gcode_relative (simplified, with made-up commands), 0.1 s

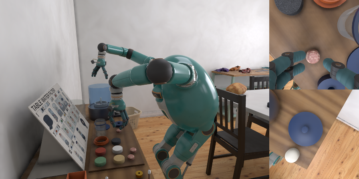R 518 -324 223, 14 9 -99, 53 -85 0, 126, tips 0 -94 133, 12 93 135, -12 93 134. L 437 211 48, 0 1 -100, 79 -61 -1, 28, tips 0 23 145, 12 -22 146, -12 -23 146. Base. Camera 515 1054 438, -19 -95 -23, -98 20 -2

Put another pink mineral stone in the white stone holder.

T2 G91 G1 X-0.4 Y0.3 Z-7.9 A0.0 B0.0 C0.0 S26.2
T2 M100 (middle) 0.0 -0.9 0.0
